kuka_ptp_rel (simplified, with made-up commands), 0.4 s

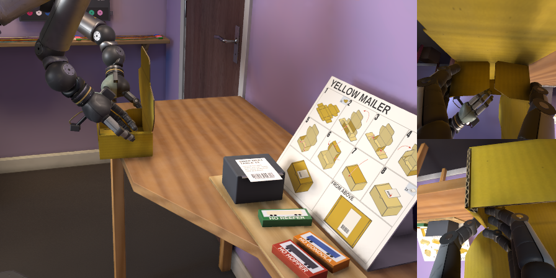R joints 121 -5 -136 141 -74 -41 150, 464 -123 890, 71 -7 -70, 10 100 0, 10, tips 0 -17 146, 23 4 143, 0 10 146, -23 -2 139. L joints 89 57 -111 111 -32 26 -38, 466 94 864, -8 -76 -64, 99 -11 0, 126, tips 0 88 137, 23 -55 146, 0 -70 145, -23 -72 146. Torso joints 675. Base. Camera 258 -1339 1386, 31 87 -38, 95 -32 5

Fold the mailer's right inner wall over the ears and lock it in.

R: PTP_REL {A1 -0.82, A2 -0.29, A3 -0.58, A4 -0.47, A5 -0.05, A6 -0.67, A7 0.17}
R: GRIP(0.0)
L: PTP_REL {A1 0.00, A2 -0.03, A3 0.00, A4 -0.05, A5 0.00, A6 0.03, A7 0.00}
L: GRIP(125.7)
